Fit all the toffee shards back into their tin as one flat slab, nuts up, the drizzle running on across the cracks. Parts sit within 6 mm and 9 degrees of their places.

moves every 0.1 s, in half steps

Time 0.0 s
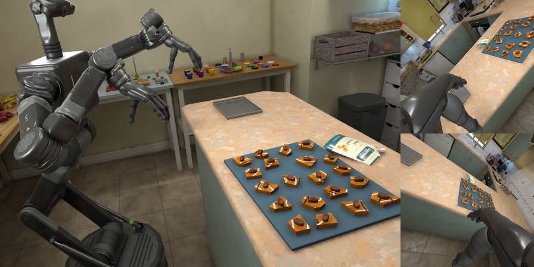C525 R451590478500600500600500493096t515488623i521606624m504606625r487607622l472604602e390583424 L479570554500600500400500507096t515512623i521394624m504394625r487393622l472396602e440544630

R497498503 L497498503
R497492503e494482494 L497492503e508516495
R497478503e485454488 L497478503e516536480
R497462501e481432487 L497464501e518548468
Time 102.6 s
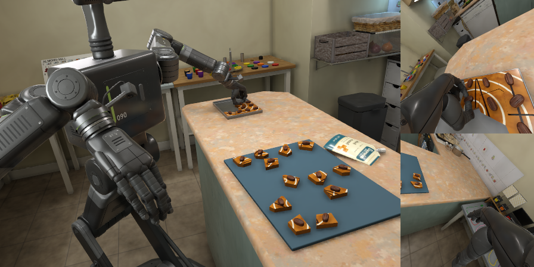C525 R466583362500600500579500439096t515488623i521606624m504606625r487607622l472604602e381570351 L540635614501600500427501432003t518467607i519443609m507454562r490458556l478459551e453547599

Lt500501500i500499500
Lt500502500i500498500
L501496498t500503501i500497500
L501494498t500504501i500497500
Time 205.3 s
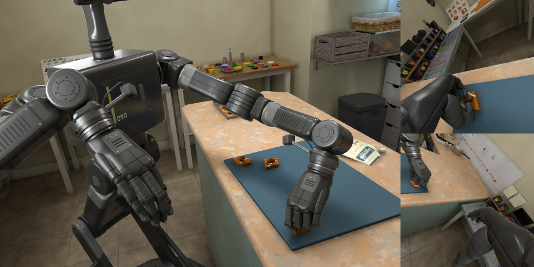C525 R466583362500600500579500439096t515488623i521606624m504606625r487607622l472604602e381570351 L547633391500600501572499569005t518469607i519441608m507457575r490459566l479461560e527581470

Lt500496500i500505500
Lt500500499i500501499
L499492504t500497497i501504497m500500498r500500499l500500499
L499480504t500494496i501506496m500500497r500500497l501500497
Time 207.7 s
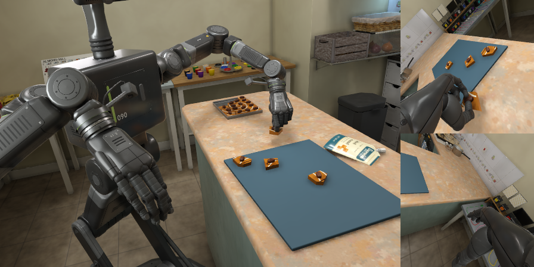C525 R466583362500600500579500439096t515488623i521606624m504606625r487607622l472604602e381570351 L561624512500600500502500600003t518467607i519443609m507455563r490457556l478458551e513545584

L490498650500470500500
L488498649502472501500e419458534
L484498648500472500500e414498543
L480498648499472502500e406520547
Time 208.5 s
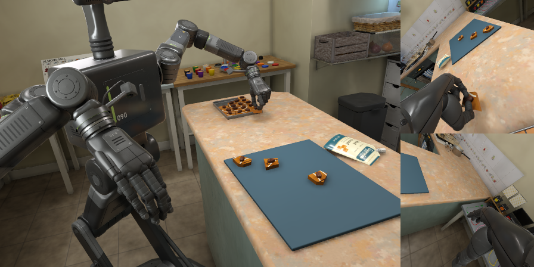C525 R466583363500600500579500439096t515488623i521606624m504606625r487607622l472604602e381570351 L553624569500600500464501593003t518467607i519443609m507455563r490457556l478458551e480541597

L467498643502472501500e434538517
L466498641502472501500
L464498640502474501500e459536508
L462498639502474501500e470536506
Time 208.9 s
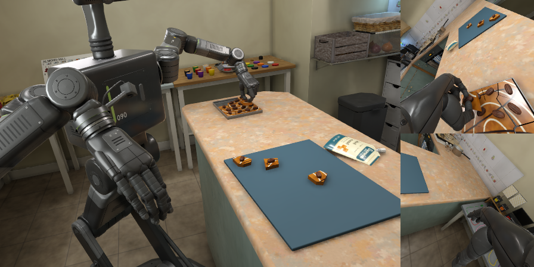C525 R466583362500600500579500439096t515488623i521606624m504606625r487607622l472604602e381570351 L546624597500600500448500585003t518467607i519443609m507455563r490457556l478458551e469548600

L461498641500472500500
L462500639500472500500e495542502
L463504629502474501500e508548503
L468510610502478501500e522540499
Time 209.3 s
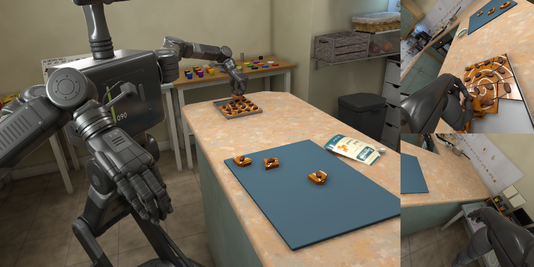C525 R466583363500600500579500439096t515488623i521606624m504606625r487607622l472604602e381570351 L539625624500600499433501574003t518467607i519443609m507455563r490457556l478458551e467557600

L477514581502484501500e529530498
L487518548502492501500e526528499
L494512521502496501500e514520497
L499506504e506512500
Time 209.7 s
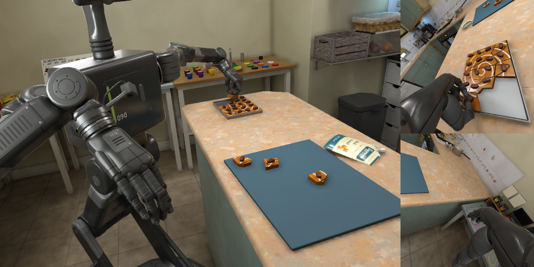C525 R466583363500600500579500439096t515488623i521606624m504606625r487607622l472604602e381570351 L535629636500600499428501569003t518467607i519443609m507455563r490457556l478458551e471562600

hold
hold
hold
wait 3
L501498492
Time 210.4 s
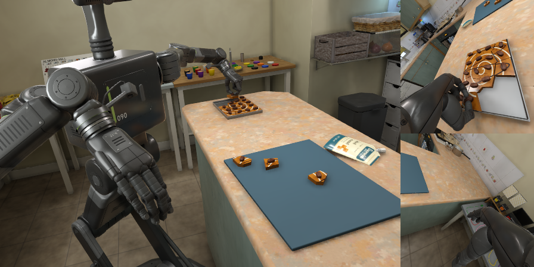C525 R466583362500600500579500439096t515488623i521606624m504606625r487607622l472604602e381570351 L535629636500600500427500569003t518467607i519443609m507455563r490457556l478458551e471563600

hold
hold
hold
L503502499500496500500
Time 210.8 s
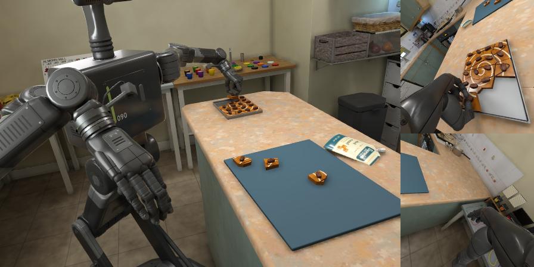C525 R466583362500600500579500439096t515488623i521606624m504606625r487607622l472604602e381570351 L535629636500600500427500569003t518467607i519443609m507455563r490457556l478458551e470563600

L504508499500494500500
L505516498500494500500
L503518497
L503516497
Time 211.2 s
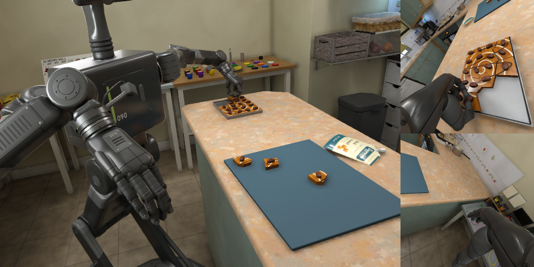C525 R466583362500600500579500439096t515488623i521606624m504606625r487607622l472604602e381570351 L536632636500600500425500566003t518467607i519443609m507455563r490457556l478458551e471564600

L503512497
L503508497
L501504496
hold
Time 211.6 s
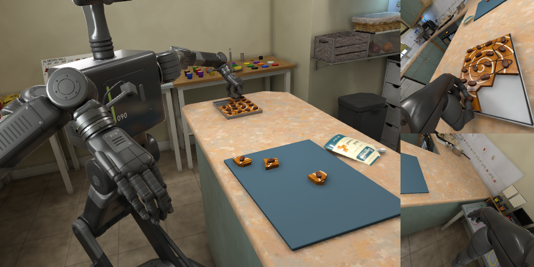C525 R466583362500600500579500439096t515488623i521606624m504606625r487607622l472604602e381570351 L536634636500600500425500566003t518467607i519443609m507455563r490457556l478458551e472566600

hold
Lt501493497i501510494
hold
hold
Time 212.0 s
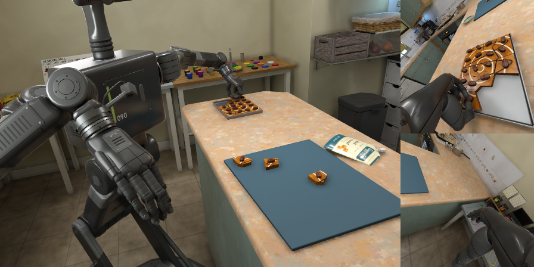C525 R466583362500600500579500439096t515488623i521606624m504606625r487607622l472604602e381570351 L536634636500600500425500566003t518467607i518443608m507455563r490457556l478458551e472566600

L501500498t500496498i501506497
Lt500499500i500501500
Lt500501500i500499500
L499496496t500502500i500498500
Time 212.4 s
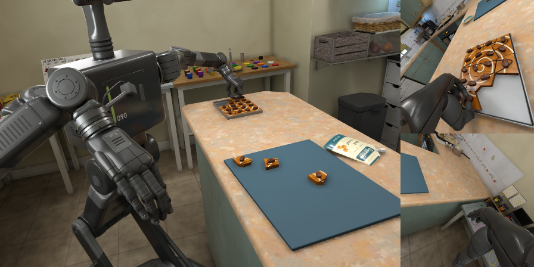C525 R466583362500600500579500439096t515488623i521606624m504606625r487607622l472604602e381570351 L536635636500600500425500566004t518468607i518443609m507455563r490457556l478458551e472566600

Lt500503500i500497499
L501492498t500503500i500497500
L501480498t500507501i499492500m500501503r500501502l500501502
L502468494500502500500t499508501i499490500m500501507r500501504l500501503
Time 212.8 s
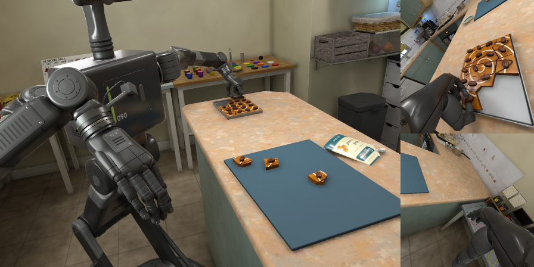C525 R466583363500600500579500439096t515488623i521606624m504606625r487607622l472604602e381570351 L536633636500600500425500566010t518472607i518438608m507456564r490458556l478458551e472565600

L505462474500510500500t499504500i499492499m500502507r500503505l501502506
L514464450500522500500t499501498m500500506r500501506l500501504
L524470417500538500500m500500504l500500502
L530478394500550500500m500499503r500499503l500500502e504472499
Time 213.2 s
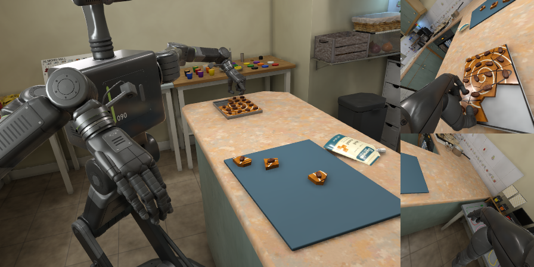C525 R466583362500600500579500439096t515488623i521606624m504606625r487607622l472604602e381570351 L539627628500600500435500576018t517477606i517430608m507457572r490460563l478460556e470561600

Re496494501 L533486380500558500500r500500502
L533492374500560500500r500500502
L533496376500560500500l501500501
L529500374498560499500
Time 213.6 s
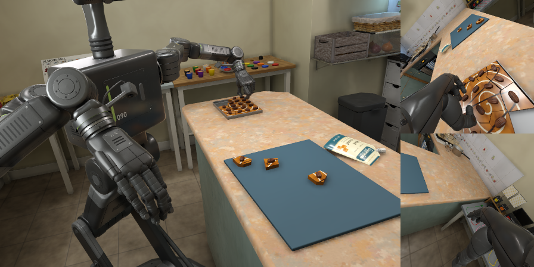C525 R466583362500600500579500439096t515488623i521606624m504606625r487607622l472604602e381570351 L545626605500600500468500595018t517477606i517430608m507456574r490459565l478460558e474557600

L524498375498562499500l500500501
L523496374498562499500
L518496375500560500500l500501501
L514496373500560500500
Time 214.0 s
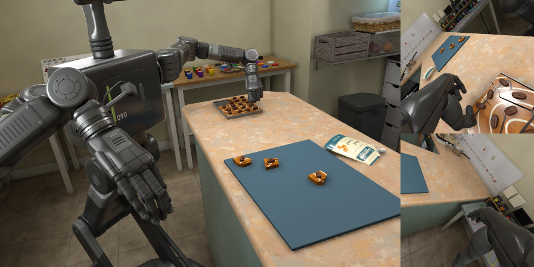C525 R466583362500600500579500439096t515488623i521606624m504606625r487607622l472604602e381570351 L550626581500600500509500600018t517477606i517430608m507456574r490459566l478461559e483557598

L507498375500562500500
L503498375500562500500
L497498373500562500500
L493496372500562500500
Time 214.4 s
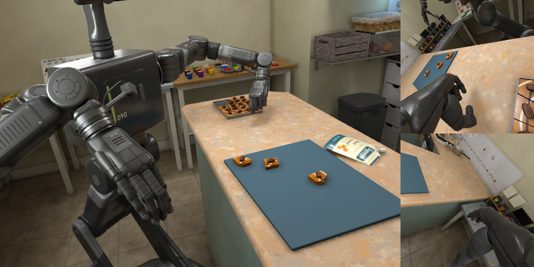C525 R466583362500600500579500439096t515488623i521606624m504606625r487607622l472604602e381570351 L550626558500600500548500588018t517477606i517430608m507456574r490459566l478461560e495557595

L486496374499562502500
L481498376499562502500
L477498377500562500500
L472498379500560500500
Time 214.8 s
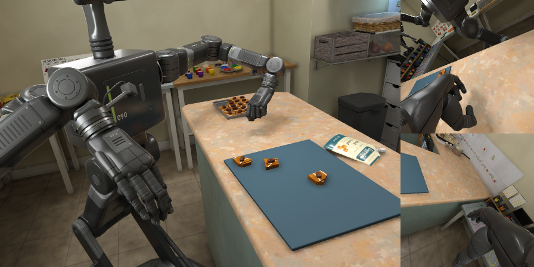C525 R466583362500600500579500439096t515488623i521606624m504606625r487607622l472604602e381570351 L547626534500600500579500561018t517477606i517430608m507456574r490459566l478461560e509557587

L465498379500560500500
L460498381500560500500
L457498380498562499500
L454498381498560499500e580508410
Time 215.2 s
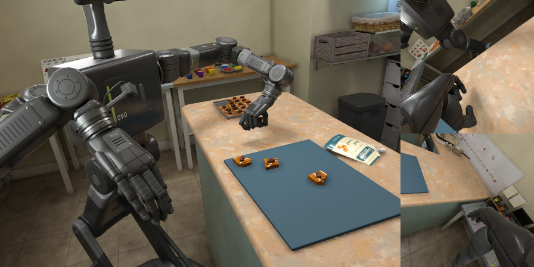C525 R466583362500600500579500439096t515488623i521606624m504606625r487607622l472604602e381570351 L541625511500600500597499525018t517477606i517430608m507456574r490459566l478461560e525559574

L451498382499560502500e578506398
L449496383500560500500e575504383
L447500387500558500500e566502377
L447504393500556500500
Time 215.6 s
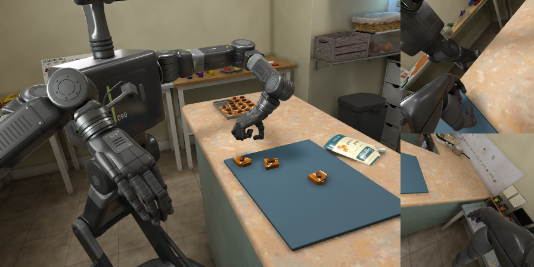C525 R466583362500600500579500439096t515488623i521606624m504606625r487607622l472604602e381570351 L531625488500600500599500484018t517477606i517430608m507456574r490459566l478461560e539560553

L451512406499550502500
L460516424499540502500
L473520452498526499500
L486520476498514499500
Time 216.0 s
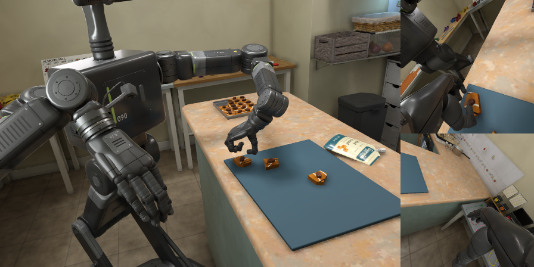C525 R466583362500600500579500439096t515488623i521606624m504606625r487607622l472604602e381570351 L523628473500600501591500458018t517477606i517430608m507456574r490459566l478461560e546563532

L494514494
hold
hold
hold
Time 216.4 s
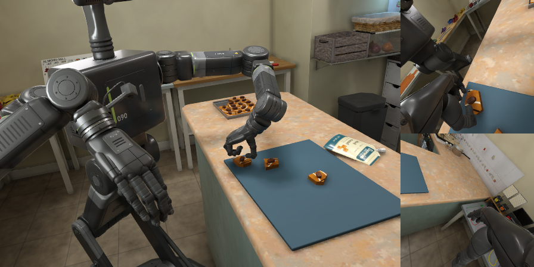C525 R466583362500600500579500439096t515488623i521606624m504606625r487607622l472604602e381570351 L523630472500600500590500455018t517477606i517430608m507456574r490459566l478461560e546564531

hold
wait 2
L499498504
hold
L499500504
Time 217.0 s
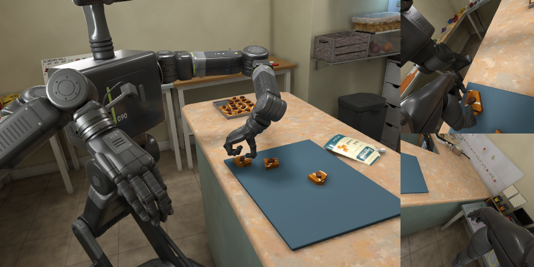C525 R466583362500600500579500439096t515488623i521606624m504606625r487607622l472604602e381570351 L523630472500600500590500456018t517477606i517430608m507456574r490459566l478461560e546564531

hold
hold
L499498502
L501502503t500495500i500505500
L503512503
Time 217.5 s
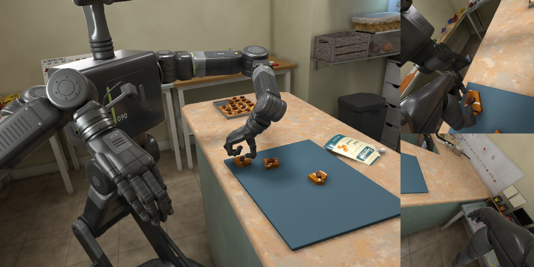C525 R466583362500600500579500439096t515488623i521606624m504606625r487607622l472604602e381570351 L523631472500600500590500456015t517474606i517432608m507456574r490459566l478461560e546564531

L503518503i500505500
L501514503i500505500
Lt500499500i500505500
Lt501498500i501505500
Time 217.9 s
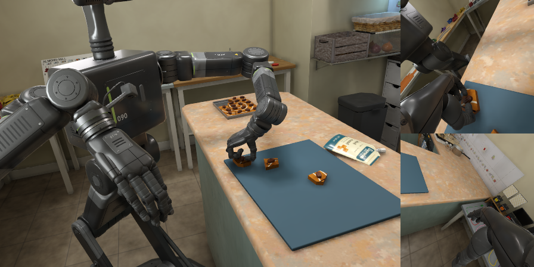C525 R466583362500600500579500439096t515488623i521606624m504606625r487607622l472604602e381570351 L523633472500600500590500456009t517471606i518438608m507456574r490459566l478461560e546565531

Lt501497500i501505500
Lt500496500i500505500
Lt500496500i501505500
Lt500499500i500501500
Lt500498499i500503498r500500499l500500499
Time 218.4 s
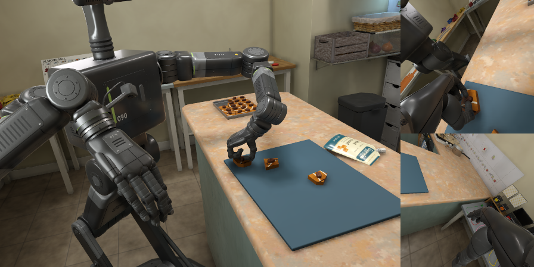C525 R466583362500600500579500439096t515488623i521606624m504606625r487607622l472604602e381570351 L523633472500600500590500456003t518468607i519443609m507456574r490459566l478461560e546565531

L499498502t501495497i501505496m500500497r500500497l501500497
L499488502t501493496i502507495
L499476504500498500500m500500497r500500497l501499497
L505466515500486500500t500493497i502509496m500500497r500500497l501499497
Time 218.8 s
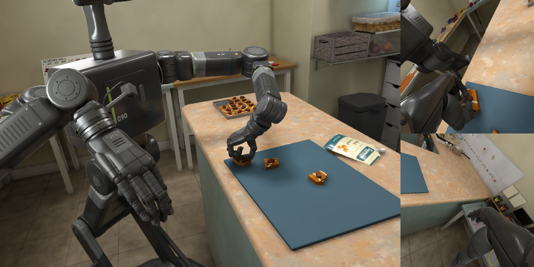C525 R466583362500600500579500439096t515488623i521606624m504606625r487607622l472604602e381570351 L523631473500600500590500456002t519467606i519442608m507456571r490459563l479461556e546564532

L513462528500468500500m500500497e490476556
L523466547500448500500m500500497r500500497l500500498
L527474559500436500500
L530484569500426500500t500493496i500509495m500500497r500499497l500500498
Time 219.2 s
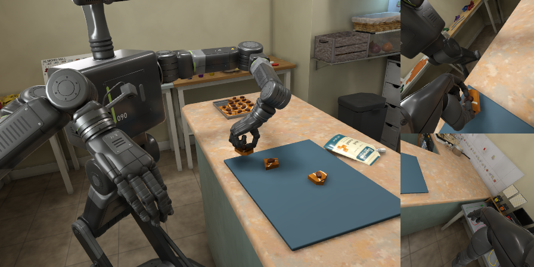C525 R466583362500600500579500439096t515488623i521606624m504606625r487607622l472604602e381570351 L527625480500600500599500484002t518467607i521443609m507456567r490460559l479460554e542561546

L530490570500426500500
L530494570500424500500m500500497r500499498l500499498
L529496566500426500500
L529498566500426500500
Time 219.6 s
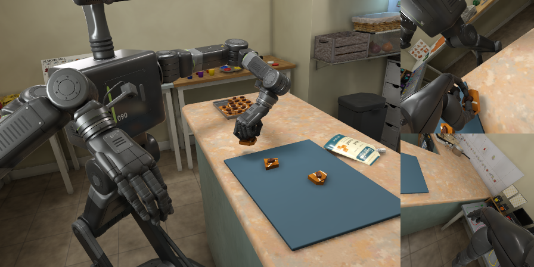C525 R466583362500600500579500439096t515488623i521606624m504606625r487607622l472604602e381570351 L533624493500600500594500534002t518467607i520443609m507456564r490458557l479460551e531560567

L527498565500426500500m500499499r499499499l500499499
L527498567500424500500
L527498567500424500500
L525498566500426500500
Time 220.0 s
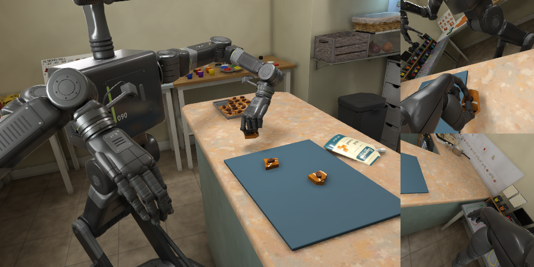C525 R466583362500600500579500439096t515488623i521606624m504606625r487607622l472604602e381570351 L538624506500600500566500575003t518467607i520443609m507455563r490458556l478459551e515558583

L523498566500426500500e412494560
L521498565501426498500e408500554
L521498565500424500500e406496547
L518500566500424500500e412492536
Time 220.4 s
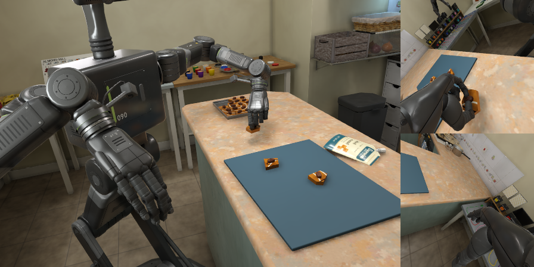C525 R466583362500600500579500439096t515488623i521606624m504606625r487607622l472604602e381570351 L542624519500600500522500597003t518467607i520443609m507455563r490458556l478459551e498557594

L517500566500426500500
L515498565503426499500
L515498565502426501500
L513498564500424500500
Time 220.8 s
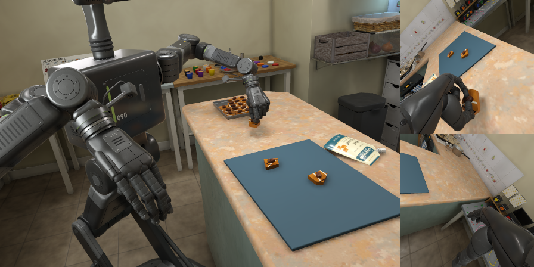C525 R466583362500600500579500439096t515488623i521606624m504606625r487607622l472604602e381570351 L545624532500600500472500596003t518467607i520443609m507455563r490458556l478459551e482553599

L511498564500424500500
L508498565501424498500
L508500565500424500500e454450498
L506500566500426500500e462450494
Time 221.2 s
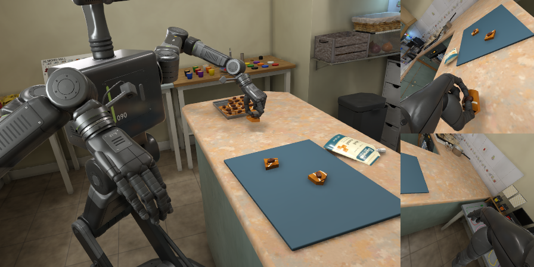C525 R466583362500600500579500439096t515488623i521606624m504606625r487607622l472604602e381570351 L547624545500600500429500571003t518467607i520443609m507455563r490458556l478459551e470545599

L502498565500424500500e464460493
L499498566500424500500e454488498
L498498563500424500500e447526504
L499498568500422500500e442554507
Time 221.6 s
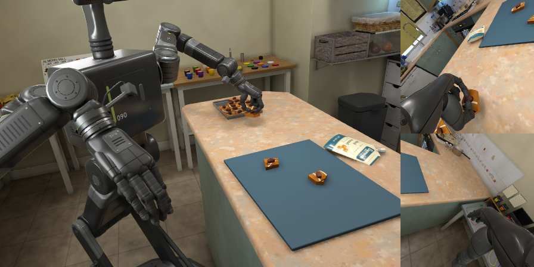C525 R466583362500600500579500439096t515488623i521606624m504606625r487607622l472604602e381570351 L547624558500600500404500529003t518467607i520443609m507455563r490458556l478459551e462542599

L498498565502424501500e451560506
L495500566502422501500
L492498563500424500500
L489498566500424500500t501493496i500509494r500499500
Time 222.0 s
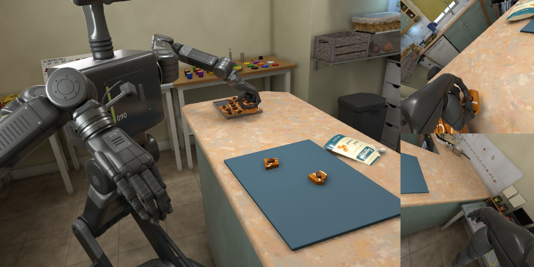C525 R466583362500600500579500439096t515488623i521606624m504606625r487607622l472604602e381570351 L545624571500600500402500479003t518467607i520443609m507455563r490458556l478459551e454553600

L487498565500424500500
L484498567502424501500e500528500
L485498565502424501500e506526502
L482498566499424502500e515520501
